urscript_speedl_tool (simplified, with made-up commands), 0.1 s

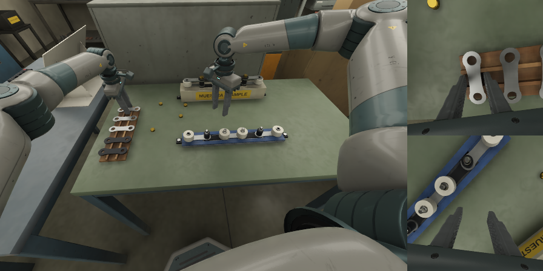R 71 434 527, 0 100 -1, -64 1 77, 50. L -377 505 618, -1 99 12, 7 12 -99, 35. Camera 533, 0 75 66, 100 0 0

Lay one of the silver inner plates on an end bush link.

right: speedl(in_tool([-0.028, 0.184, -0.019, 0.01, 0.01, 1.33]), a=5)
right: rq_move(166)
left: speedl(in_tool([0.000, 0.000, 0.000, 0.00, 0.00, 0.00]), a=5)
left: rq_move(218)
